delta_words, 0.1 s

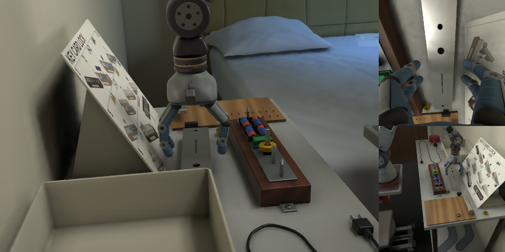R -8 353 820, 0 100 0, -100 0 1, 83, tips 19 -50 147, 18 49 147, -18 49 147, -18 -49 147. Camera 1205, -2 36 93, 100 5 0

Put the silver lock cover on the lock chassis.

R right 1 down 13 near 1 ccw 1 close 9t500506500i500495500m500495500r500505500
